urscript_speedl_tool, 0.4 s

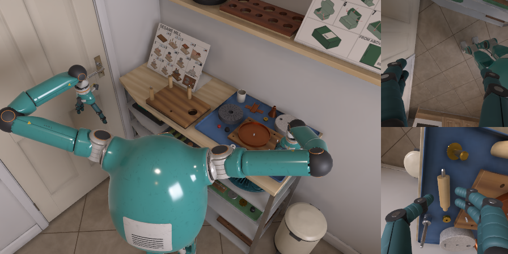R 457 1135 884, 6 99 14, -90 -1 43, 37, tips 0 -28 145, 12 26 146, -12 26 147. L -455 959 983, 1 100 0, 87 -1 -49, 126, tips 0 75 145, 12 -74 147, -12 -74 147. Base. Camera 1198, 0 73 69, 100 0 0

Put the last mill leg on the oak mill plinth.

speedl(in_tool([0.005, -0.002, 0.026, 0.00, 0.00, 0.03]), a=5) # right
rq_move(180) # right
set_thumb([0.000, 0.000, 0.000]) # right
set_index([0.000, 0.000, 0.000]) # right
set_middle([0.000, 0.000, 0.000]) # right
speedl(in_tool([0.000, 0.000, 0.000, 0.00, 0.00, 0.00]), a=5) # left
rq_move(0) # left
set_thumb([0.000, 0.000, 0.000]) # left
set_index([0.000, 0.000, 0.000]) # left
set_middle([0.000, 0.000, 0.000]) # left
set_base([0.000, 0.000, 0.000])
